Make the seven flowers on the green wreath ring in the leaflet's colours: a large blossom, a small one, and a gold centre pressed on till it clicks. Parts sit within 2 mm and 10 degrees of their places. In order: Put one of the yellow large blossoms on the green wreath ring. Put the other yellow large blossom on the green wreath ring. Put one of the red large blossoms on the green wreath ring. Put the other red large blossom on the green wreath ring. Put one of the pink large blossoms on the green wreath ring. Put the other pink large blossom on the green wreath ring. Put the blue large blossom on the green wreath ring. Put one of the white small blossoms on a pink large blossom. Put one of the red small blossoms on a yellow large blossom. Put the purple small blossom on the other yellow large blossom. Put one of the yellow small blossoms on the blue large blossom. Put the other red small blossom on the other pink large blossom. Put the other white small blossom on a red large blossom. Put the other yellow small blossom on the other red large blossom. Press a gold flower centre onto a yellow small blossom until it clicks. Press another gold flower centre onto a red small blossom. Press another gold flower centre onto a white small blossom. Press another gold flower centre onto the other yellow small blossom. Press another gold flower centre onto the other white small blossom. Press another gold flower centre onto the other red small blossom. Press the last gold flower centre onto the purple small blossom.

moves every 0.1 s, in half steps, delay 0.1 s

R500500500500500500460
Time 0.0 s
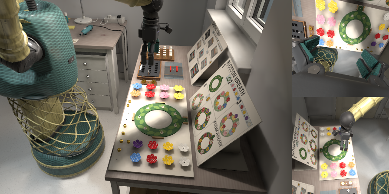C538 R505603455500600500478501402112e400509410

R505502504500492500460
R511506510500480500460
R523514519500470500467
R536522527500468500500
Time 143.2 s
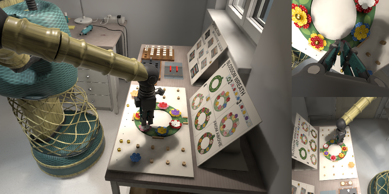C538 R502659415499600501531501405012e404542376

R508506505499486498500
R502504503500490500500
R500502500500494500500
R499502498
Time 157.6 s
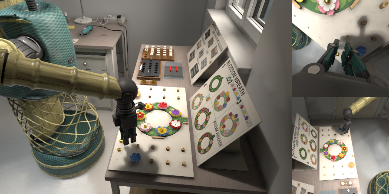C538 R481658388500600501541501409019e375552360

R485514491
R496510498
R498506501
hold
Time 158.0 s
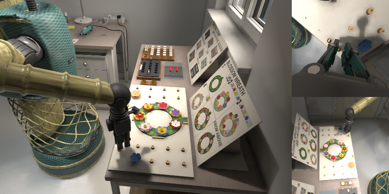C538 R477660385500600501541501409019e371554358

hold
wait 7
R499508503
R499516503
R499522503
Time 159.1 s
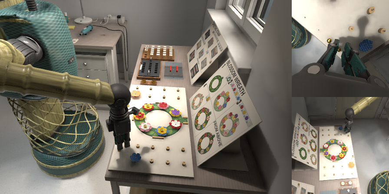C538 R477661386500600501541501409019e371554358

R500522500
R500518500
R501510502
hold
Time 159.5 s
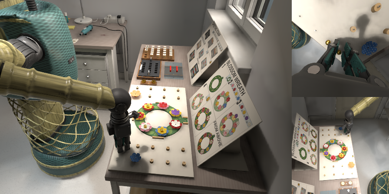C538 R477666385499600501541501409019e373555358

hold
hold
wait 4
R499498503499500498490
Re495506496
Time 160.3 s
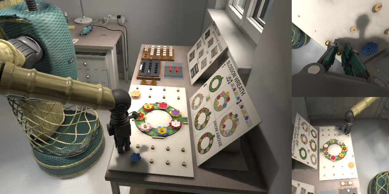C538 R477666386500600501541500409018e373554358

R498500501500500500500
R500500500
R500494500
R498486501500500500496
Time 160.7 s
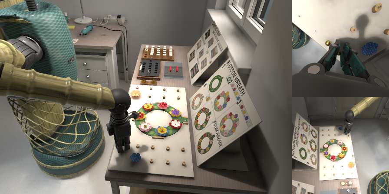C538 R477666386500600501541501409013e373555357

R505472504
R516458511
R538456524
R562468537e563476530
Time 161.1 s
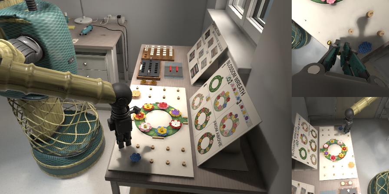C538 R479660387500600501541501409013e373553359

R580482547e586480537
R588494552e593484541
R592498554e595490545
R593500556e594496546
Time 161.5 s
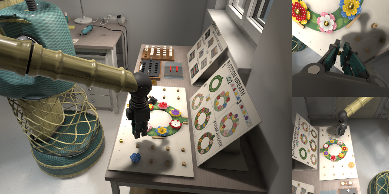C538 R496656397499600500541501409013e390548366

R591500552e588500547
R591500552e584502549
R587500550e581508549
R584500549e576510547
